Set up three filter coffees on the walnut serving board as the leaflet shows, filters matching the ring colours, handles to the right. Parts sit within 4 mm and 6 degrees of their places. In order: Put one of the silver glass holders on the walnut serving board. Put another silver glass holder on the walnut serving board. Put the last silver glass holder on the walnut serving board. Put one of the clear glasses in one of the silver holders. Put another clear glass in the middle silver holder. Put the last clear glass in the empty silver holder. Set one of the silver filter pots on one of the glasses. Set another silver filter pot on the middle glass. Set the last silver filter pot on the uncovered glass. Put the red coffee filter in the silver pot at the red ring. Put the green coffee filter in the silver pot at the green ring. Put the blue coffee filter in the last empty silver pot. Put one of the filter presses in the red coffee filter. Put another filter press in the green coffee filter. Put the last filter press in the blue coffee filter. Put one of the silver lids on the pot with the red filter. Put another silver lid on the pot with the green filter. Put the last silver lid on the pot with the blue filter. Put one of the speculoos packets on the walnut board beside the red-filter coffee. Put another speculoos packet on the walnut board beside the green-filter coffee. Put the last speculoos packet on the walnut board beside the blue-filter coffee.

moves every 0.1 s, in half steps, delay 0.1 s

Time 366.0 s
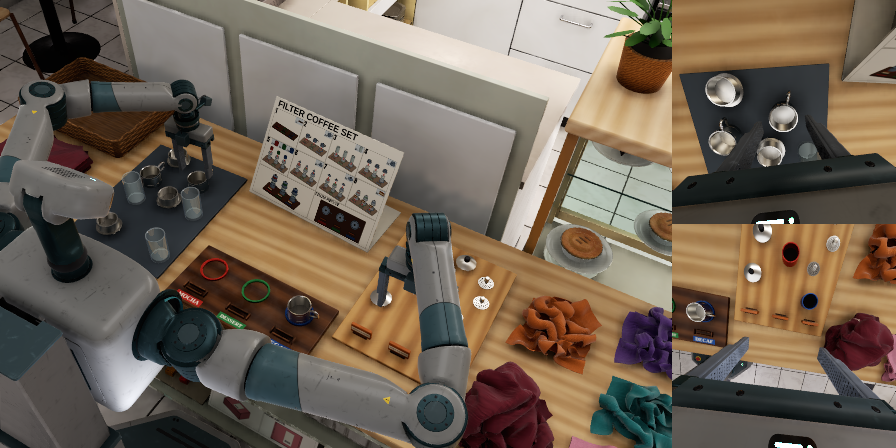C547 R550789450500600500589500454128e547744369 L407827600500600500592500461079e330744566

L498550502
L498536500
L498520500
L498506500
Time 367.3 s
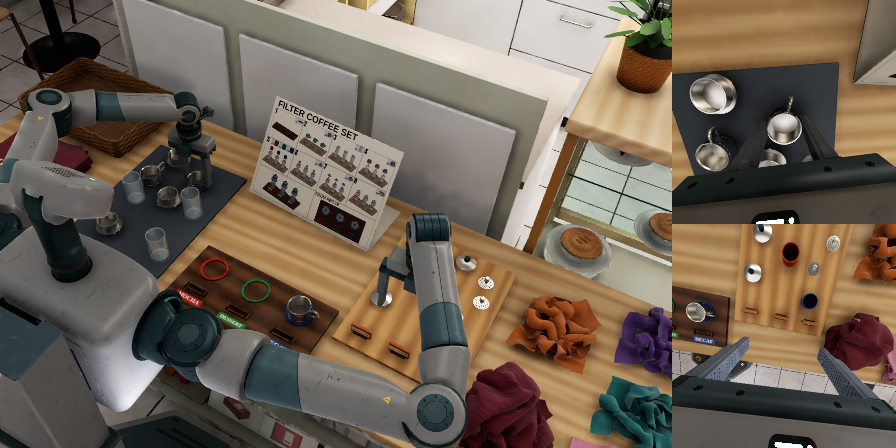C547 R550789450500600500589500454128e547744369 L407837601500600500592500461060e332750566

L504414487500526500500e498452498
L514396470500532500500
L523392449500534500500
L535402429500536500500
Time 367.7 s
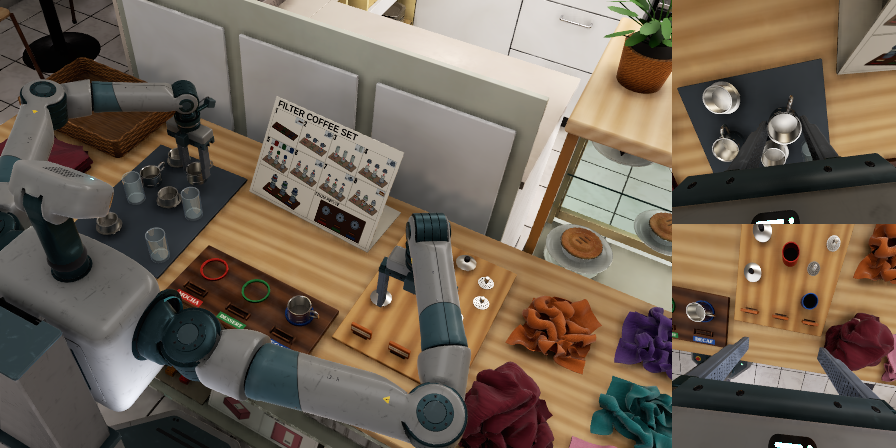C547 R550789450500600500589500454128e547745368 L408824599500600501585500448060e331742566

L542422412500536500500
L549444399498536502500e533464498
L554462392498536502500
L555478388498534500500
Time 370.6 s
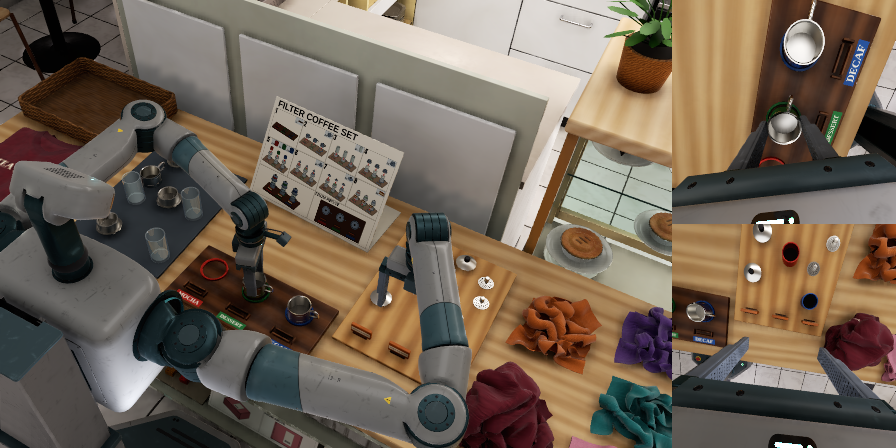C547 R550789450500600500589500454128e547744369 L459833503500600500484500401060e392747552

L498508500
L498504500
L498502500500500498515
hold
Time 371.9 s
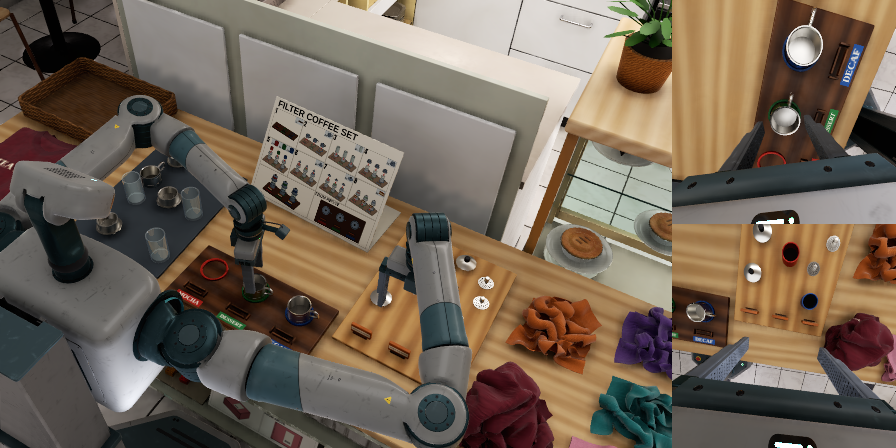C547 R550789450500600500589500454128e547744369 L458825504501600500488500401075e390742553

L424438584500464500500
L416458595500462502503
L413474600500462502500
L411482602500462502500
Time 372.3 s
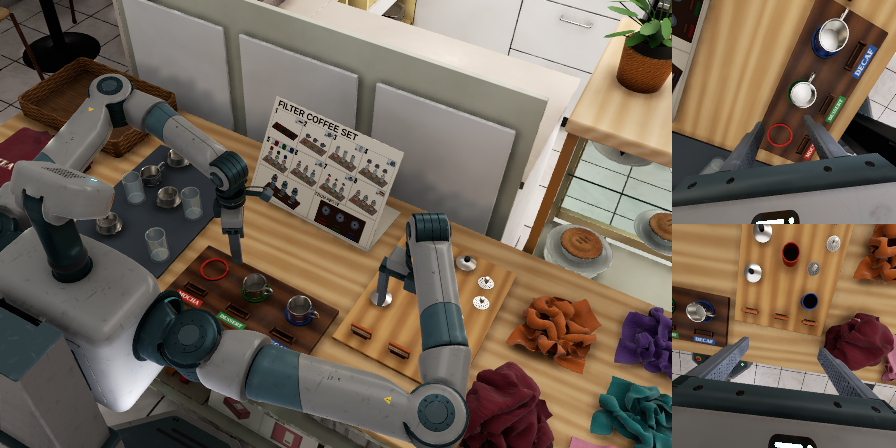C547 R550789451500600500589500454128e547744369 L446813518501600501509501400076e373733560

L411490602500462500500e380494523
L409494601500462500500
L411500602500462500500
L411504602500462500500
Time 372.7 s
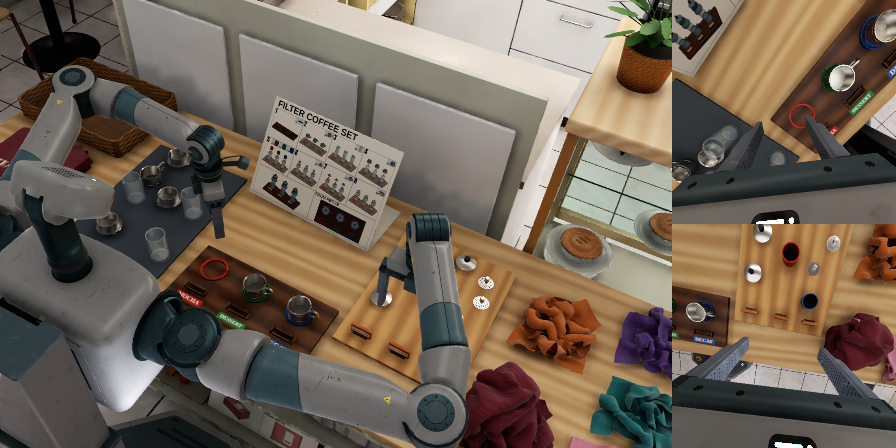C547 R550789450500600500589500454128e547744369 L431811536501600500532500405078e351732564

L411508602500462502500
L411508602502462502500
L411512602502462500500e406512493
L411514602502462500500e410512490
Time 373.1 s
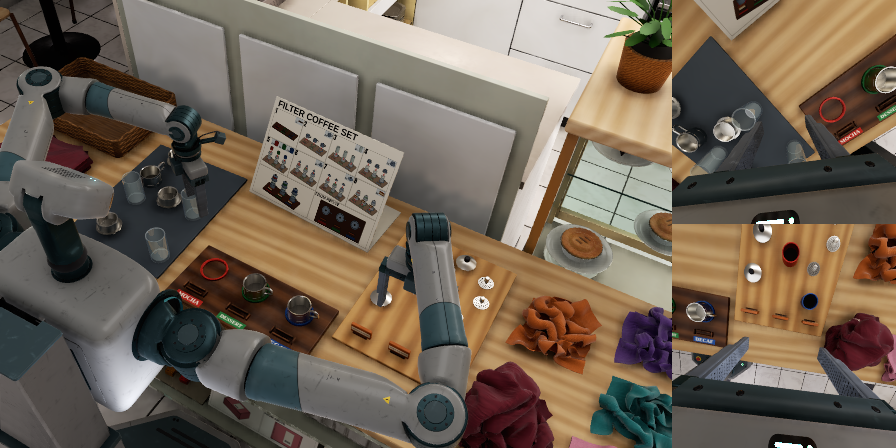C547 R550789451500600500589500454128e547744369 L415812555500600500553500415078e331734565

L409516601500462500500e419512487
L411518602500462500500e427516487
L411520602502462500500e435516486
L411524600502462500500e445520488
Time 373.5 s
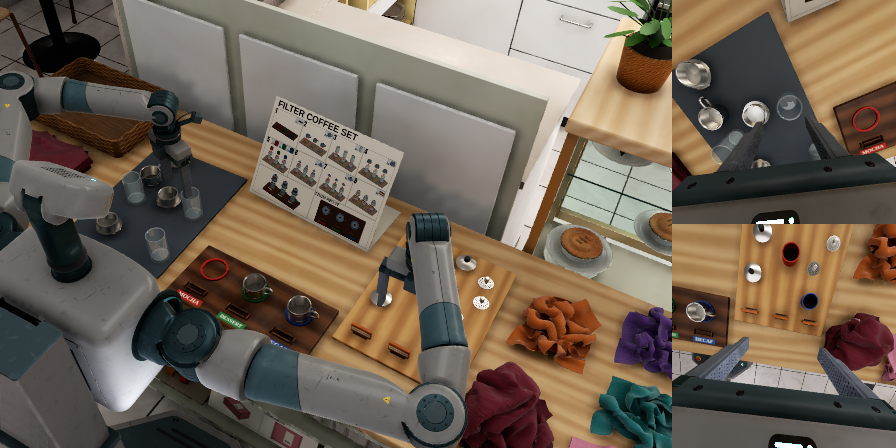C547 R550789450500600500589500454128e547744369 L400815573501600499572499431078e315737563

L411526600502462500500e450520487
L413528600502462500500e459520489
L416532597502462500500e467520490
L421532589502464500500
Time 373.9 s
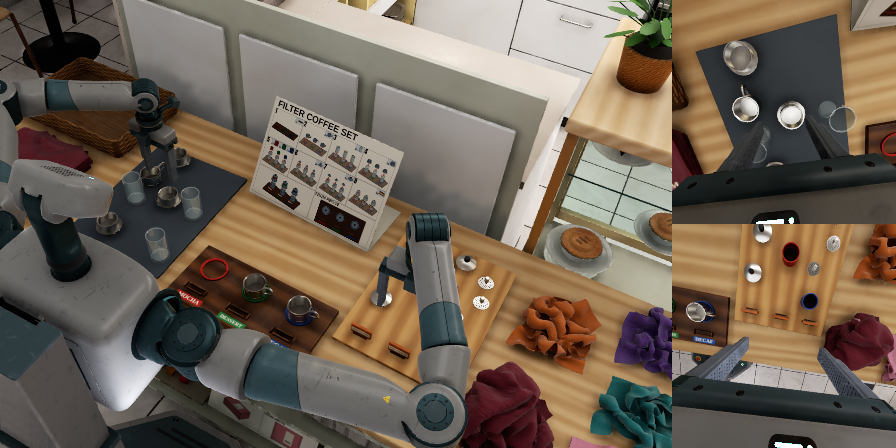C547 R550789450500600500589500454128e547744368 L384820591500600500586499450078e305740560

L439532568502470500500
L457528545502476500500
L480516523502486500500
hold
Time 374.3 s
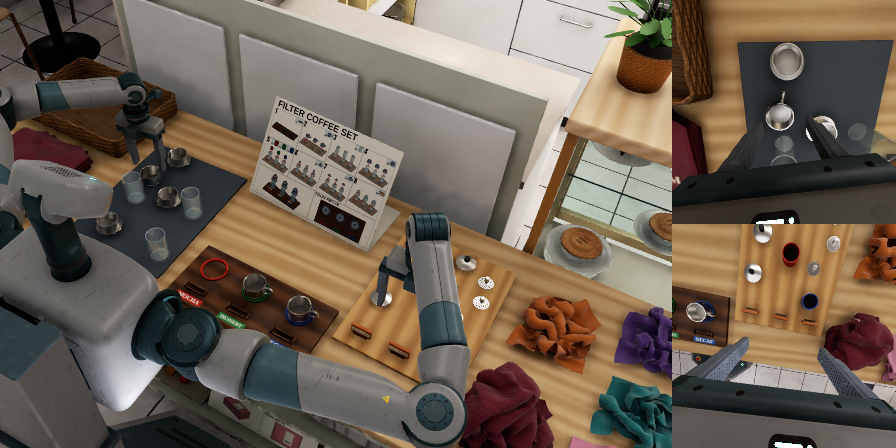C547 R549789451500600500589500454128e547744368 L372825605501600500595499468078e301743559

L498500502
hold
L498500498500500500500
L500502498
L500518498
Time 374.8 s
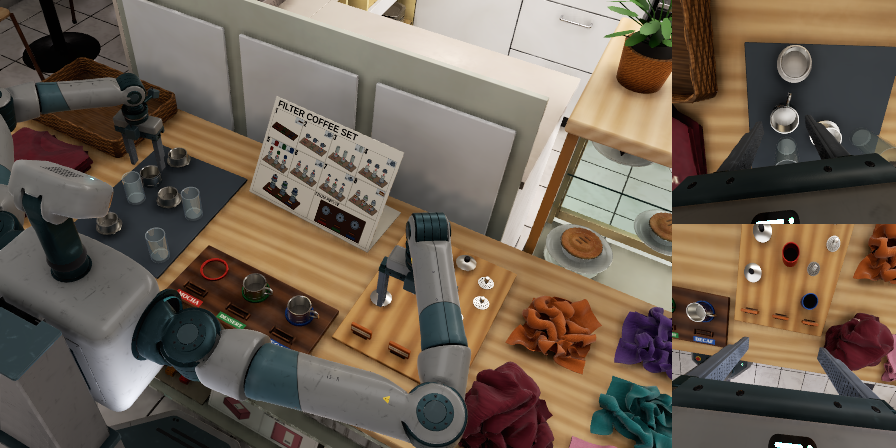C547 R550789451500600500589500454128e547744368 L371827606500600500595500470078e301744559

L500534498
L500546498
L498548498
L498536498
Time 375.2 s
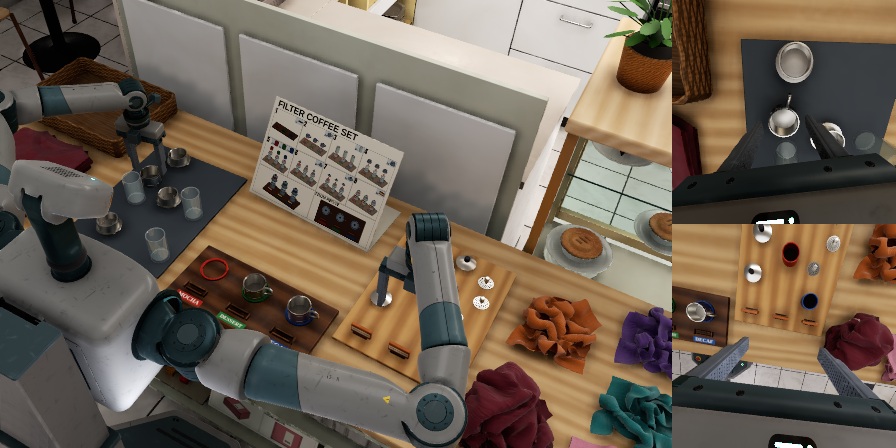C547 R550789451500600500589500454128e547744368 L372832606500600500595500470078e302747560

L498522498
hold
hold
hold
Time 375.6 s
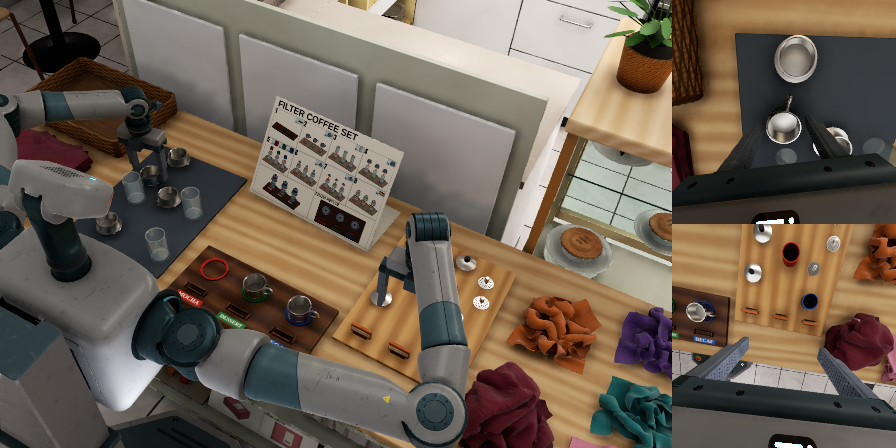C547 R549789451500600500589500454128e547744368 L372837606500600500595500470078e302749560

L498498500500500500479
hold
hold
hold
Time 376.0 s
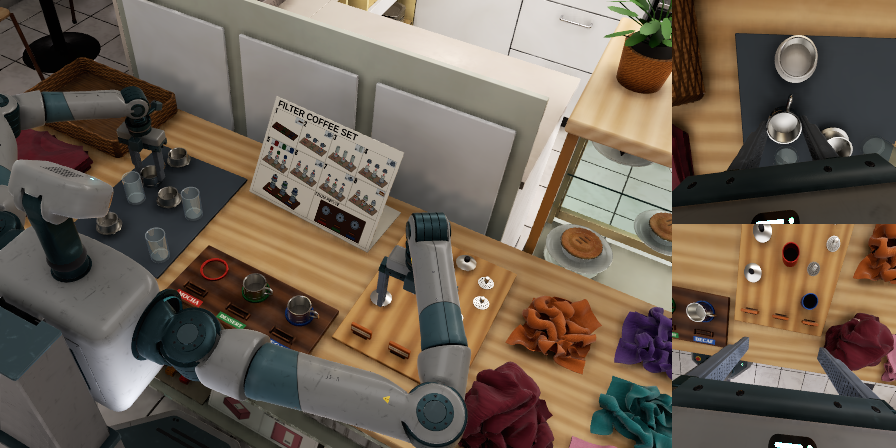C547 R550789451500600500589500454128e547744368 L372837606500600500595500470060e302749560

L498490498500504500496
L498474498500512500500e504484501
L503444494500522500500e502472500
L506412487500532500500e496460497
L517392471500538500500e495454495
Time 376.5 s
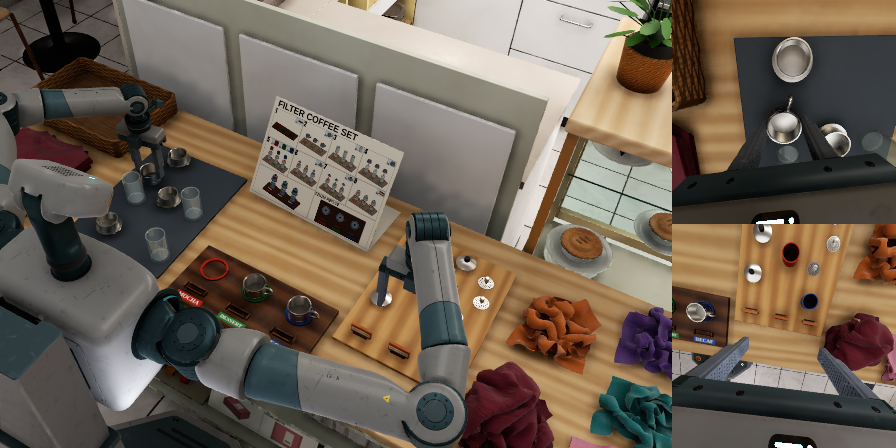C547 R549789451500600500589500454128e547744368 L372833606500600500593500464060e302747560

L529388450500540500500e499450496
L543402431500542500500
L556422415500542500500
L564446402498542502500
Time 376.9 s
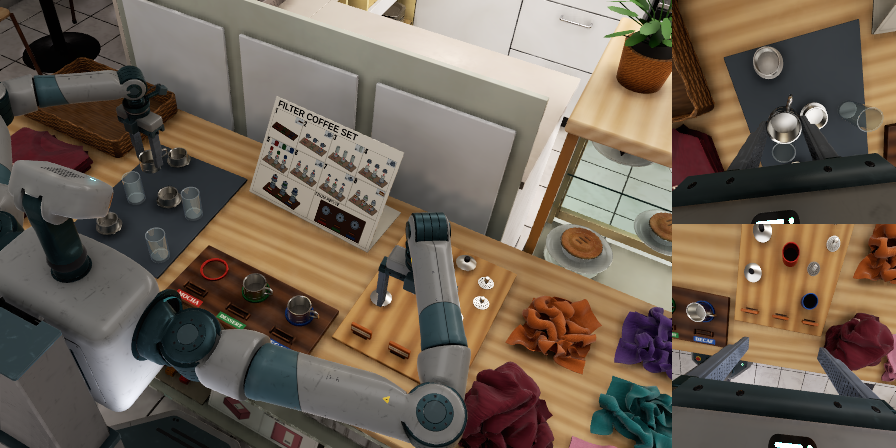C547 R549789451500600500589500454128e547744369 L377814598500600501582500443060e301738559

L570466393498542502500
L571484389498542500500e545482512
L573496387498542500500
L571506387498542500500
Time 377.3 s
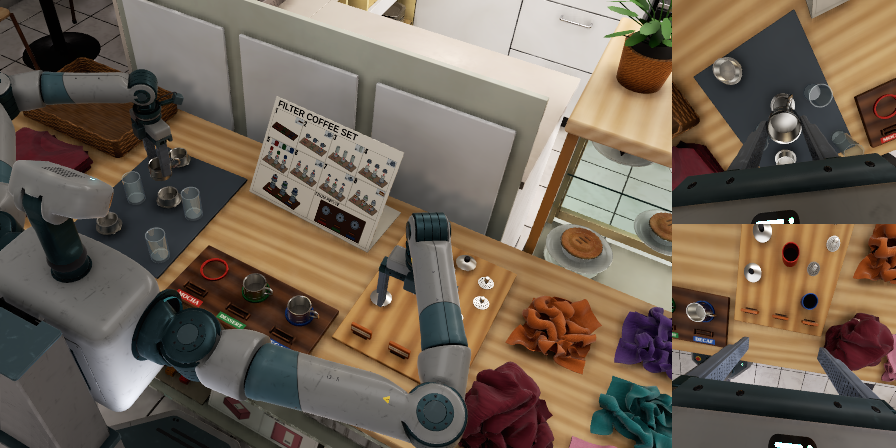C547 R550789451500600500589500454128e547744369 L389807580500600501564501423060e306734560

L573516389498542500500
L572524391498542500500
L570530391498542498500e582510517
L570534391498542498500e591510514
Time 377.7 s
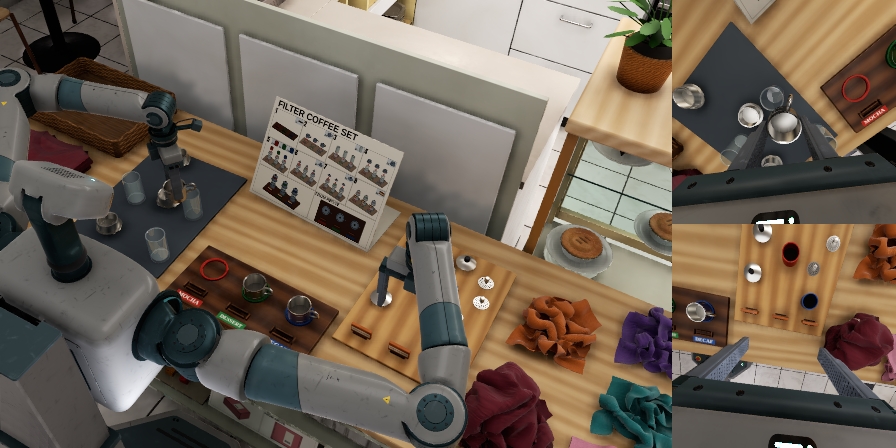C547 R550789450500600500589500454128e547744369 L403810561499600501542501409060e318734563

L568538392498544498500
L568544394500544500500
L565548396500542500500
L565554398500542500500
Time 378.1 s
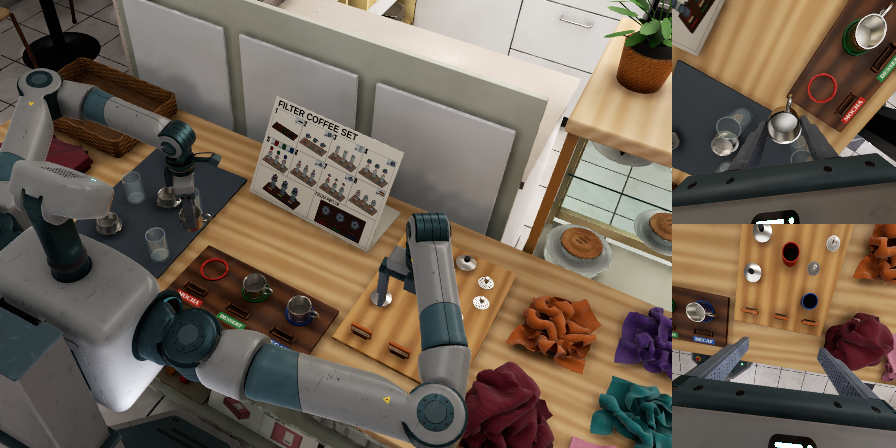C547 R550789450500600500589500454128e547744369 L415817541500600500516501401060e335736566

L562556401498542498500e609536495
L551554418498538498500
L535544443498530498500
L518532469498520498500
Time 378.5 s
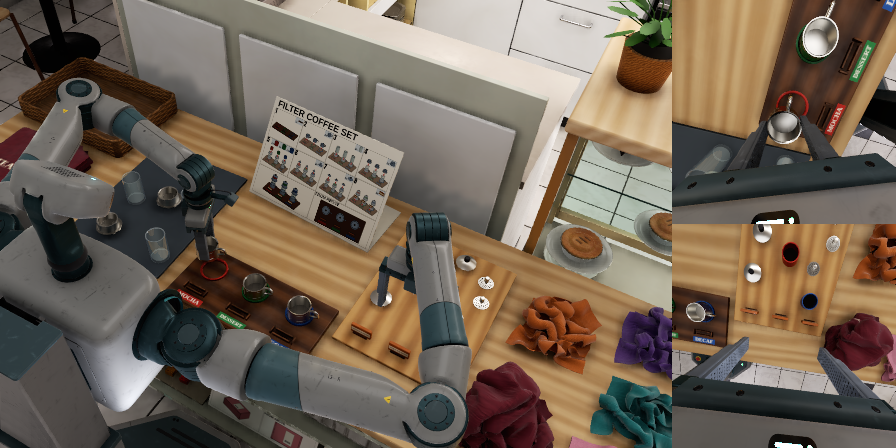C547 R550789451500600500589500454128e547744369 L427827524500600500490500400060e355742565

L504516487
L501504496500504500500
hold
hold
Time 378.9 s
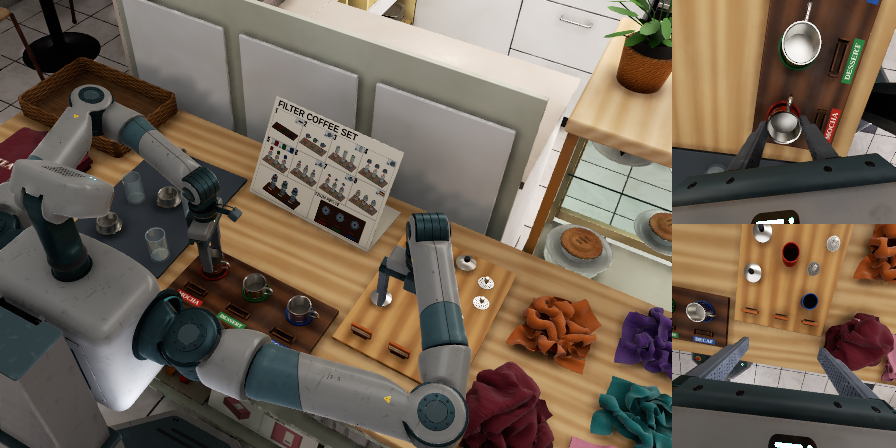C547 R550789451500600500589500454128e547744369 L430831520500600500481500402060e359745565

hold
L496506499
L496514497
L496520497
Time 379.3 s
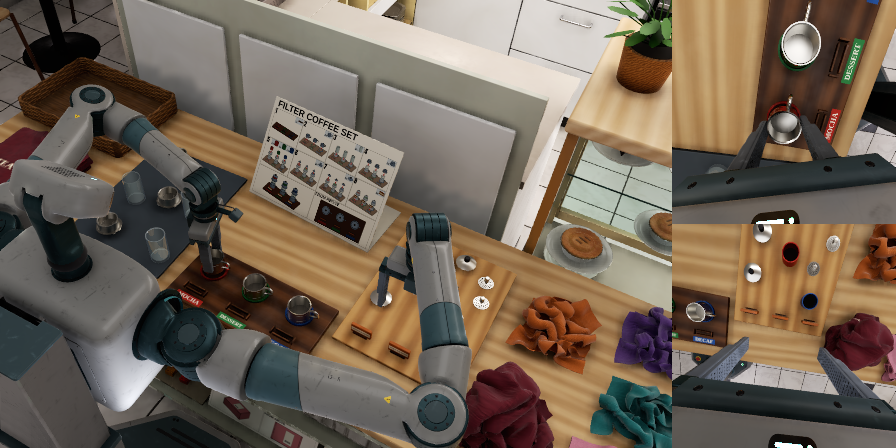C547 R550789450500600500589500454128e547744369 L430831520500600500481500402060e360745564

L496518497
L496512499
L498508500
hold
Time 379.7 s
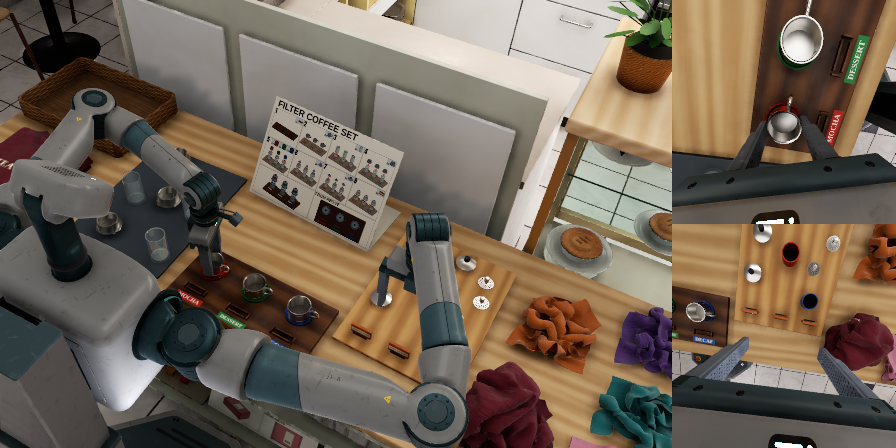C547 R550789450500600500589500454128e547744369 L429835520500600500481500402060e360748564

L498502500500500498515
hold
hold
hold
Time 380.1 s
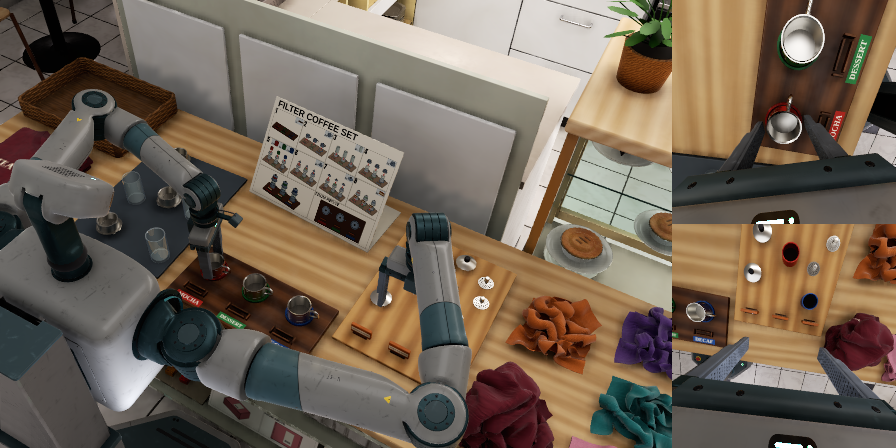C547 R550789450500600500589500454128e547744369 L430836520500600500481500402075e359748564

L498496500
L498482500
L496462499
L486432501500498500500
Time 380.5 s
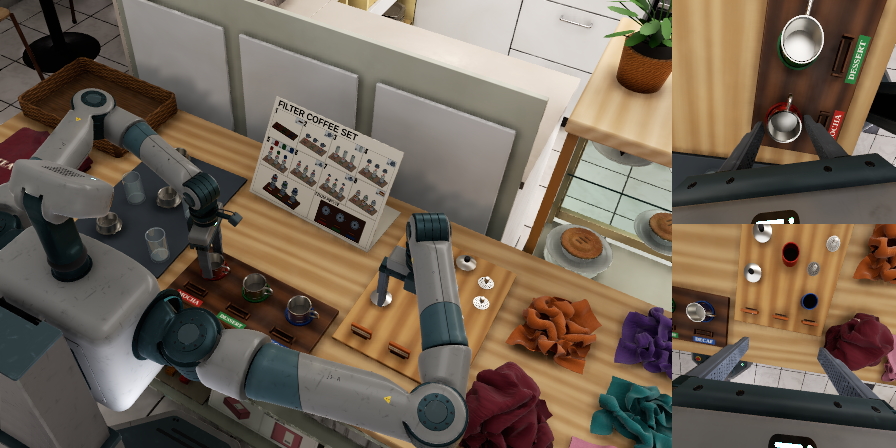C547 R550789451500600500589500454128e547744369 L430834520500600500481500402075e359748565

L468408507
L438406517500496500500e430432504
L410418528
L386442534500496502500
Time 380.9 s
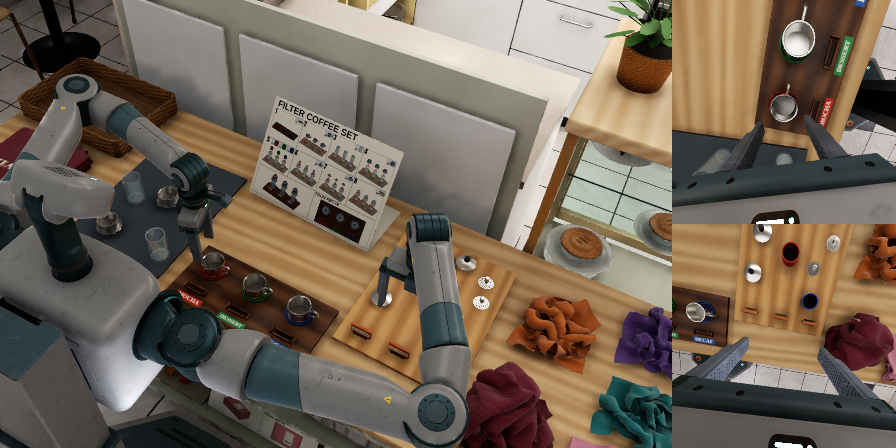C547 R550789450500600500589500454128e547744369 L423819522501600500483500401075e353739565

L375462539500496502497
L373484538500494502500
L381500538
L408516528500496502500
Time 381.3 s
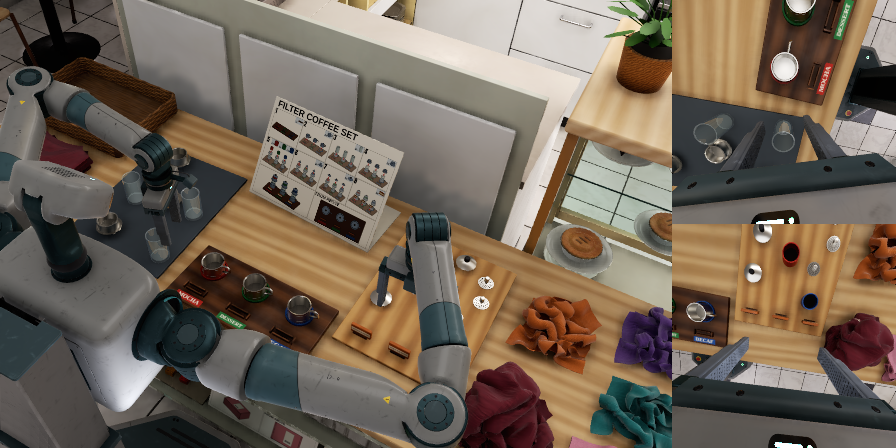C547 R549789451500600500589500454128e547744369 L401813529501600500486500401072e328734565

L440522518
L470518507
hold
hold
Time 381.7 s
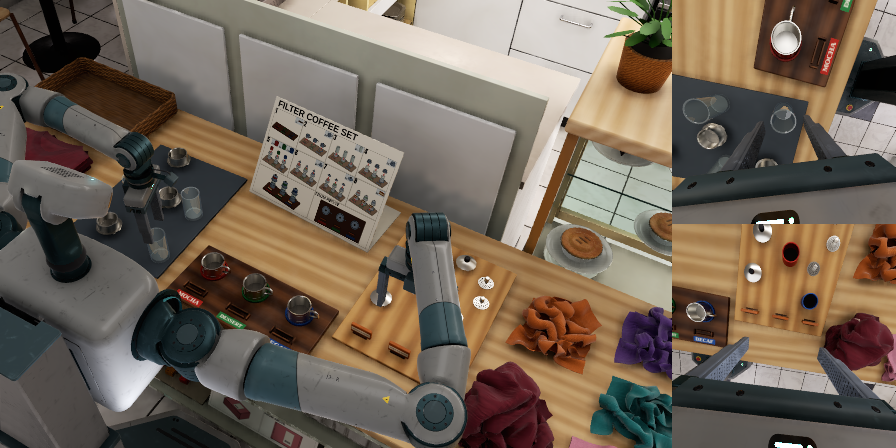C547 R550789450500600500589500454128e547744369 L391816532500600500487500401072e313737562

hold
hold
L496518499
L496536501e502518502
L496550501
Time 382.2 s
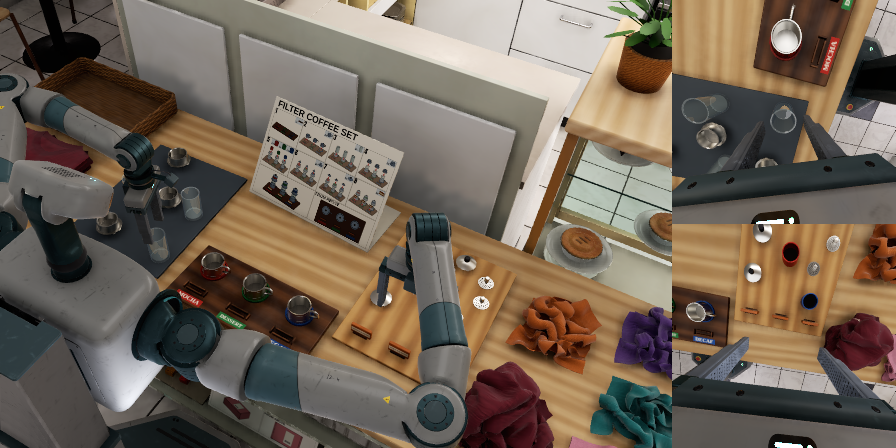C547 R550789450500600500589500454128e547744369 L391817532500600500487500401072e313738562

L498548502
L498536498
L498520498
L498508500
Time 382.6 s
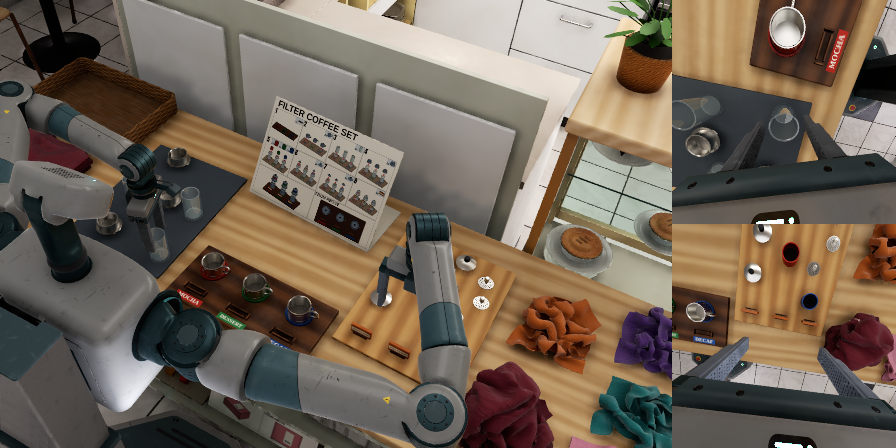C547 R550789451500600500589500454128e547744369 L391826532500600500487500401072e314743563

hold
hold
L498500498500500498477
hold
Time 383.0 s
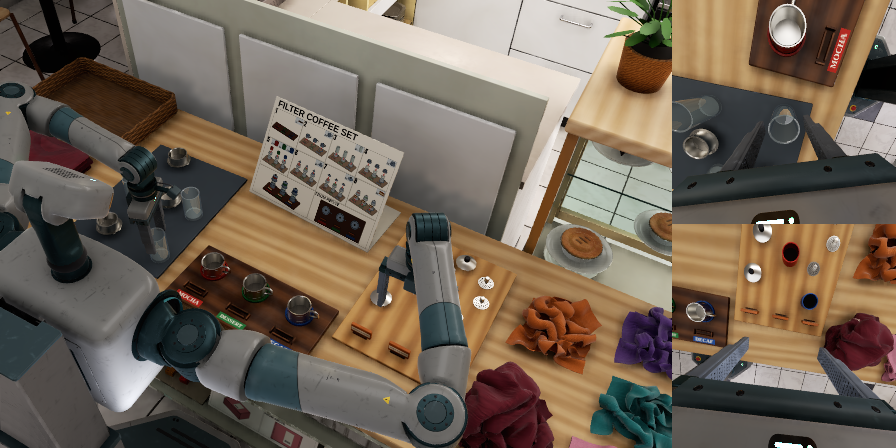C547 R550789450500600500589500454128e547744369 L391827533500600500487500401072e314743563

hold
L496498499500500500500
L498496500
L498482498500494500497
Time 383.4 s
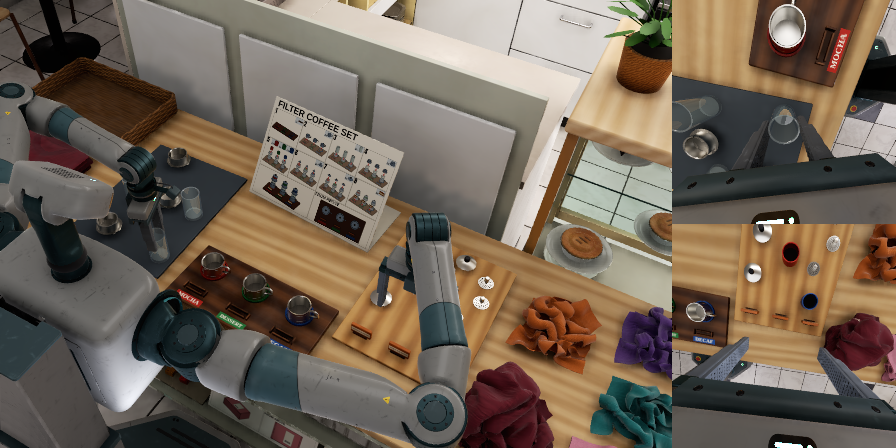C547 R550789450500600500589500454128e547744369 L391827532500600500487500401052e313743563

L505464495500486500500
L527442485500474500500
L556426471500468500500
L585428458500462500500e610444512
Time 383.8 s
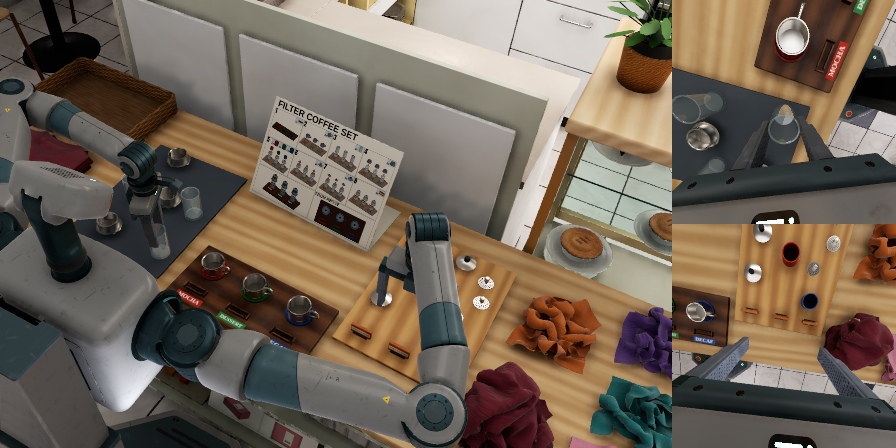C547 R549789451500600500589500454128e547744369 L394820531500600500498500400052e315740563

L603440449500462500500
L612456443500462500500
L616466442500462498500
L618474442500460498500
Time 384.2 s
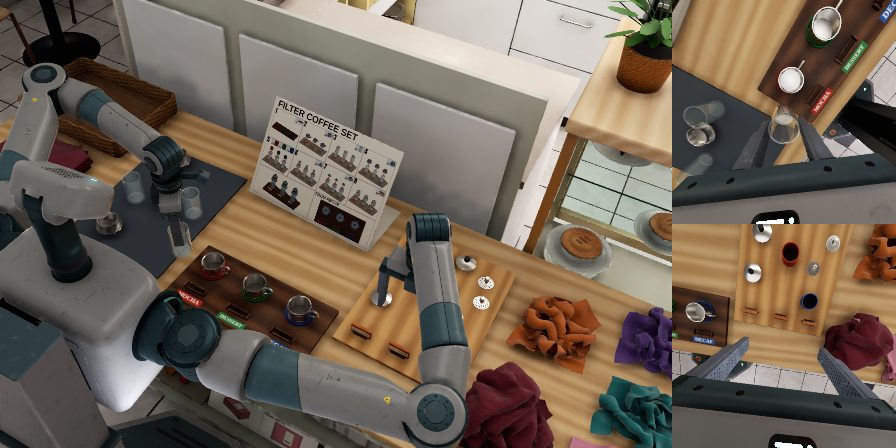C547 R550789450500600500589500454128e547744369 L413810522499600501521501402052e337731565

L618478440498460498500e640480478
L618484440498460498500e638482470
L618488440500462498500e633484463
L620492440500462498500e630490456
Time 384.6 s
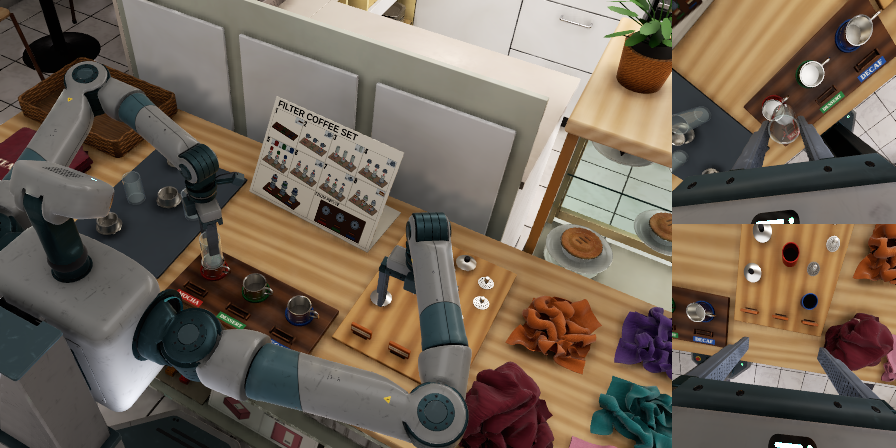C547 R550789451500600500589500454128e547744369 L434807512499600500545500411052e363727561

L620494440500462498500e625492449
L618496440500462498500
L618500440500462498500
L618504440501460496500
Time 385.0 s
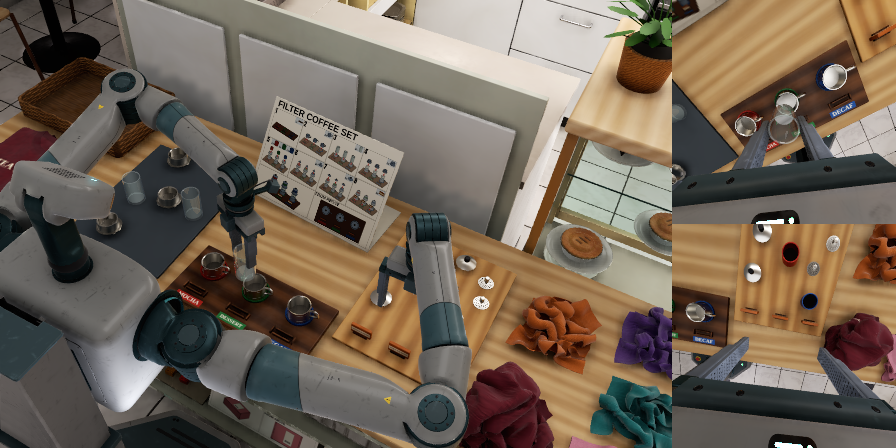C547 R550789450500600500589500454128e547744369 L456806501499600500565501424052e387725552

L618508442501460496500
L616512444501460496500
L609516446500462498500
L585520458500468498500e572518438
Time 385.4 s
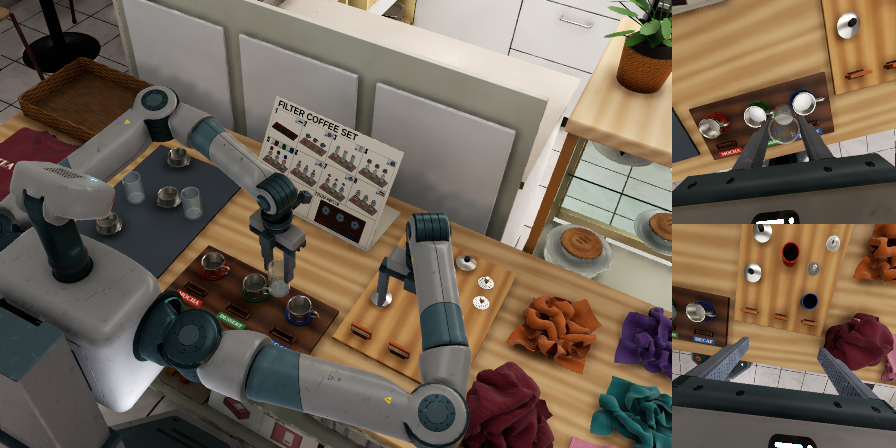C547 R550789450500600500589500454128e547744369 L478808491499600500582501442052e407727540

L556520473500476498500e546514458
L524514488501486496500
L507506497
hold
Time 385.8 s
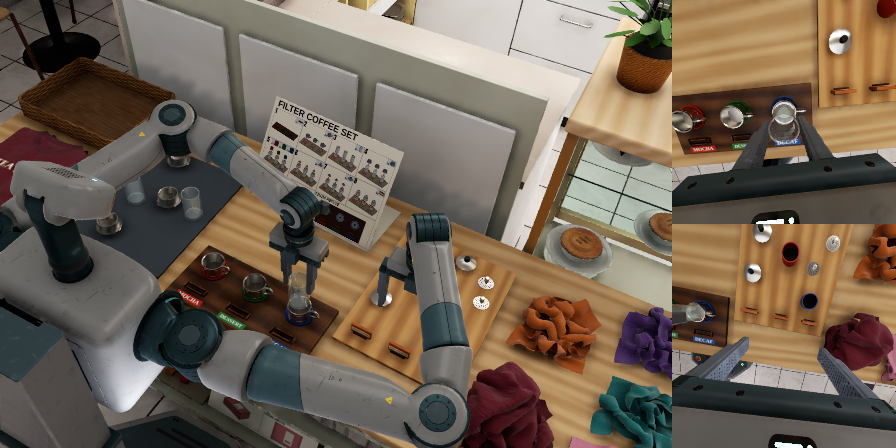C547 R550789450500600500589500454128e547744369 L488812486500600500589500454052e417729531

hold
hold
L498506500
L498514500
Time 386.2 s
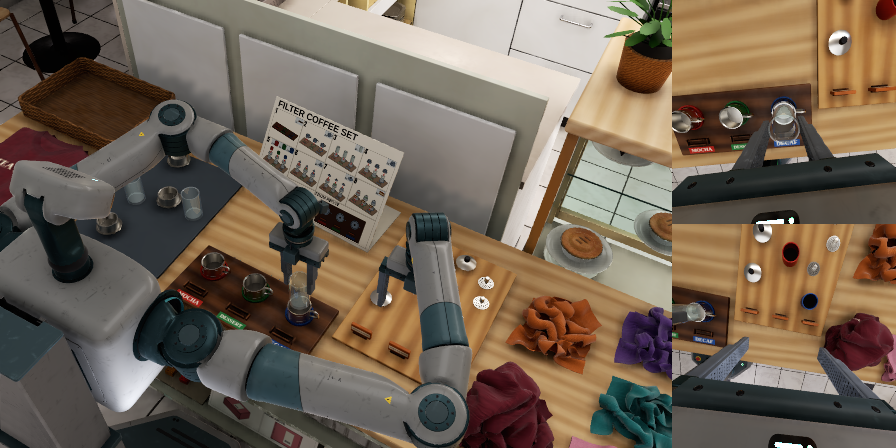C547 R550789450500600500589500454128e547744369 L488812486500600500589500454052e417730531

L496520499
L496520499
L496524499
L498530500500500500500
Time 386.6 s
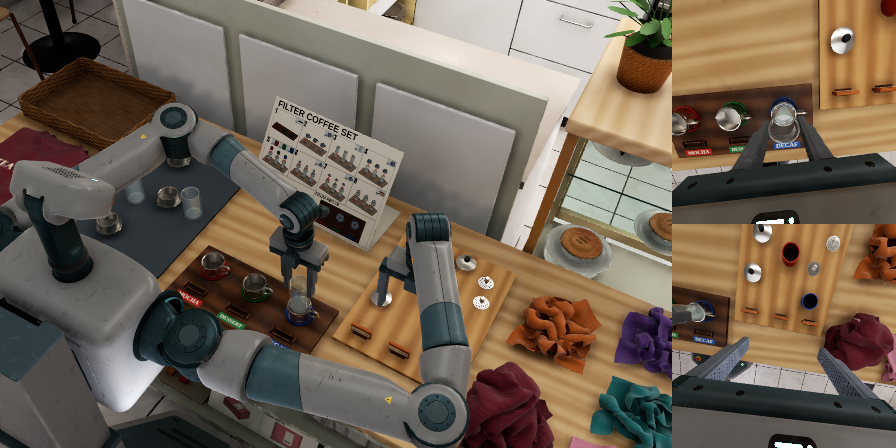C547 R550789450500600500589500454128e547744369 L488816486500600500589500454052e417732531

L498536500
L498536500
L498528500
L498518500
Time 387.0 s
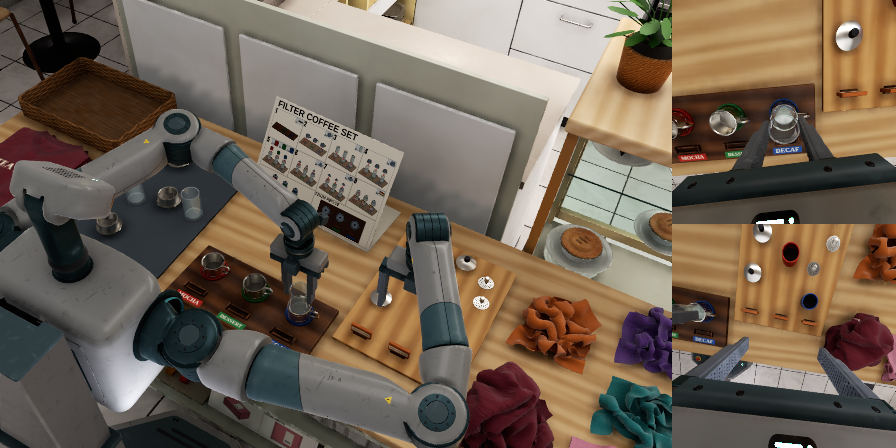C547 R550789451500600500589500454128e547744369 L488822486500600500589500454052e418736531

L498510500
L498504500500500500515
hold
hold
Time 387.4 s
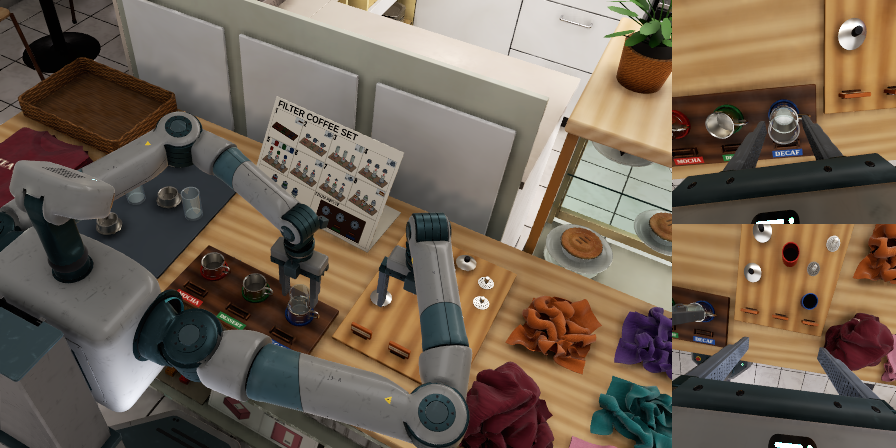C547 R550789450500600500589500454128e547744369 L488824486500600500589500454067e418738531

hold
L496496499
L496482499
L496462499
L496430501e492454499
L488410508
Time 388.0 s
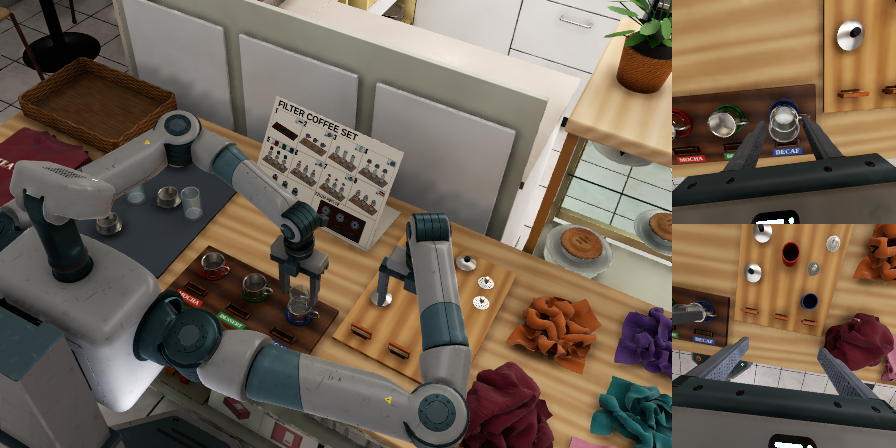C547 R550789451500600500589500454128e547744369 L488822486500600500589500454067e418736531

L463420534
L436448564
L418474585
L412486594500500500506
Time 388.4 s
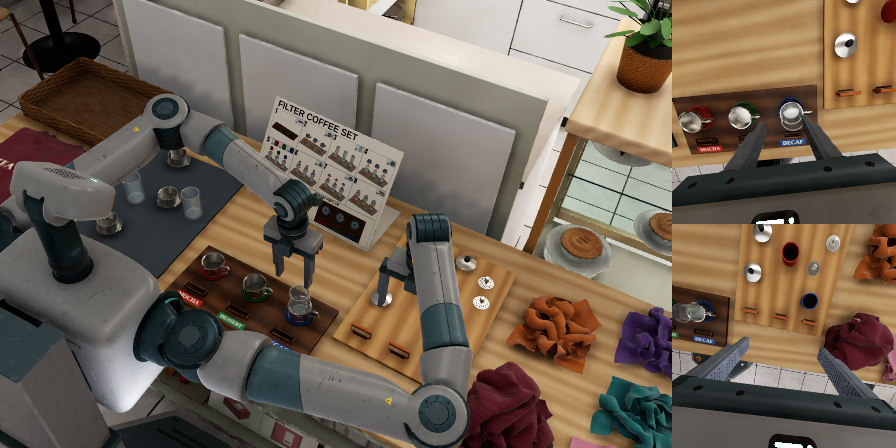C547 R550789450500600500589500454128e547744369 L483809491500600500589500454067e411727536

L410494594e404496568
L410498592e404496562
L410498592e403498556
L410500592e401504551
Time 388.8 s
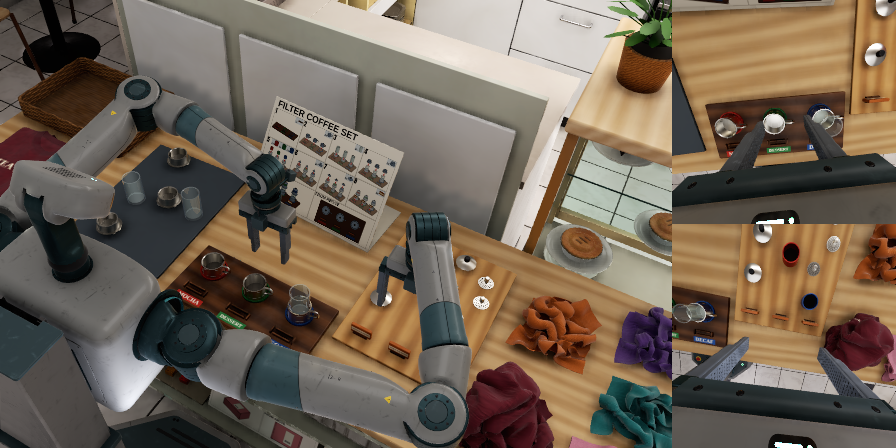C547 R550789451500600500589500454128e547744369 L467807509501600500589499454073e393726549

L410502592e398506547
L410504592e397510542
L410504592e396508536
L410504594e397508530
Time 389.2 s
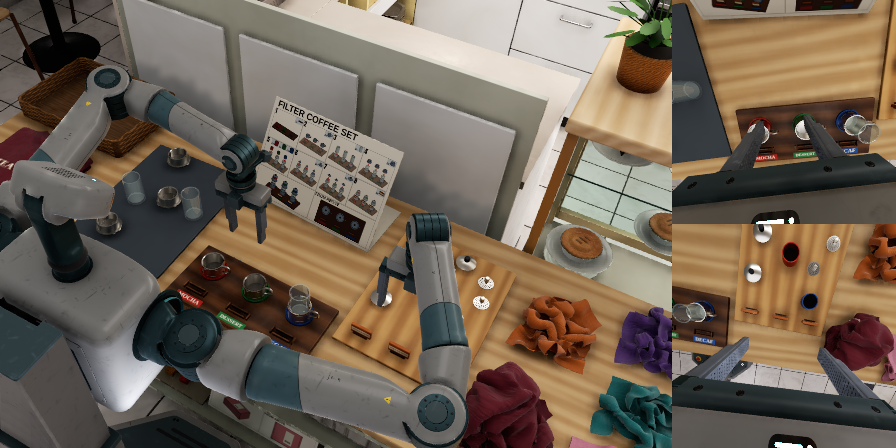C547 R550789451500600500589500454128e547744369 L452808525501600500589499454073e374727558

L410506592
L412506592
L410510592
L410510594
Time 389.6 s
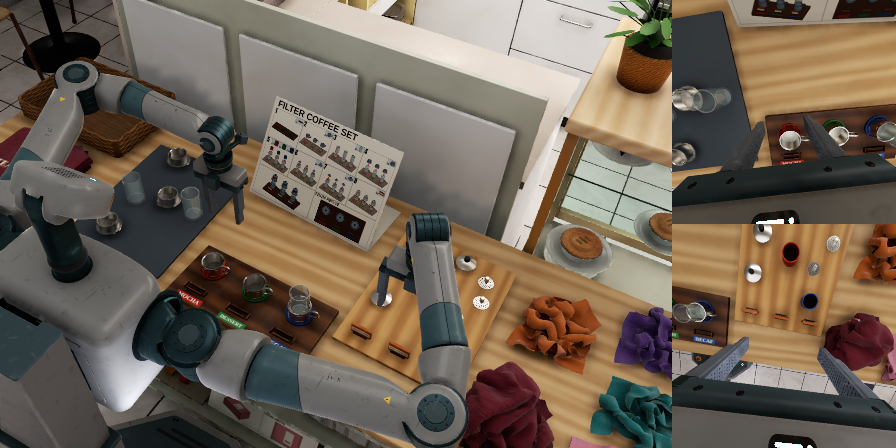C547 R550789450500600500589500454128e547744369 L436809542501600500589499454073e354728563

L410512594e403516507
L412514592e410514502
L415518588e417516499
L420520585e429518497
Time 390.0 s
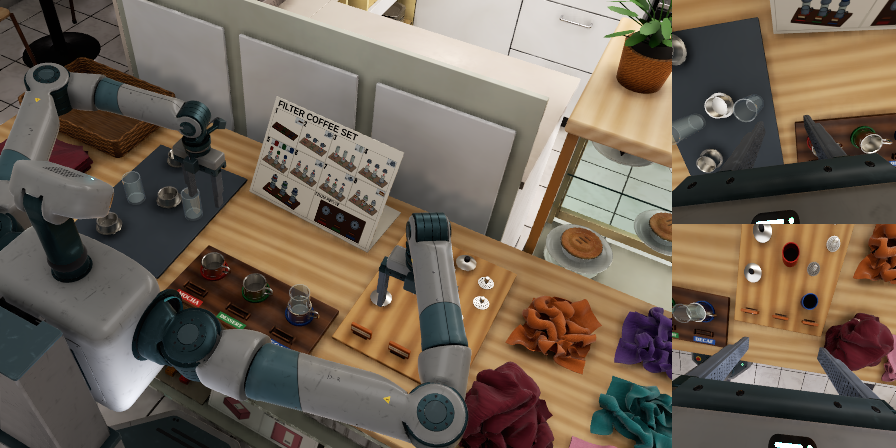C547 R550789451500600500589500454128e547744369 L421811559501600500589499454073e336731565

L435522566
L455522545
L476516522
hold
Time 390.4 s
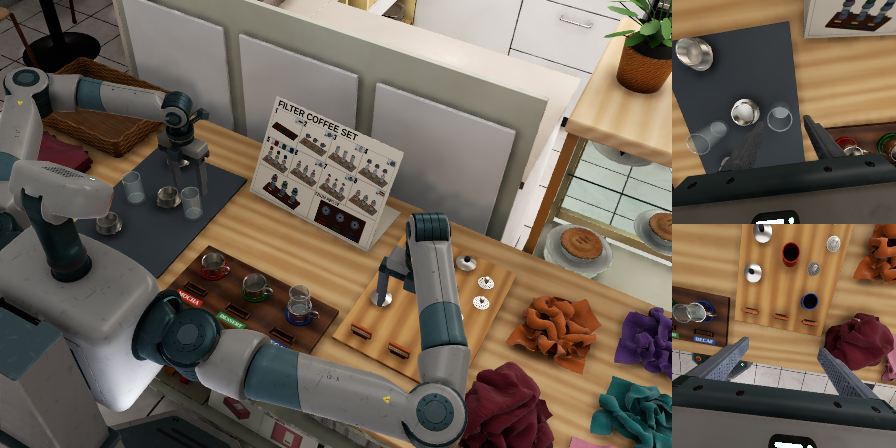C547 R549789451500600500589500454128e547744368 L409815571500600500589500454073e325735564

hold
hold
hold
L498516498
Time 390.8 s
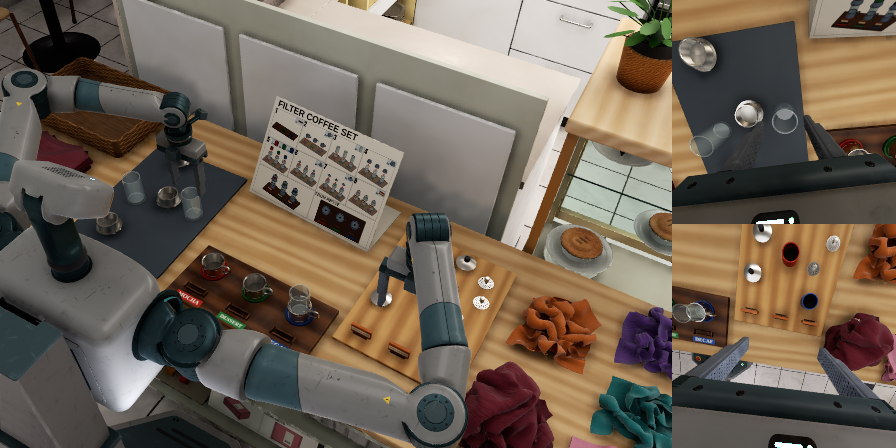C547 R550789450500600500589500454128e547744368 L408816573500600500589500454073e324735564

L499534496
L499550496
L498550498
L498536498
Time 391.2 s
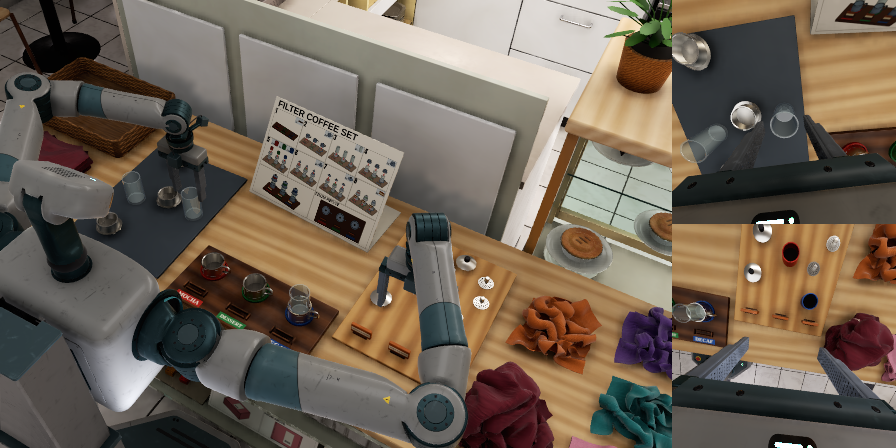C547 R550789450500600500589500454128e547744369 L408823572500600500589500454073e324738565

L498520498
hold
hold
L498498500
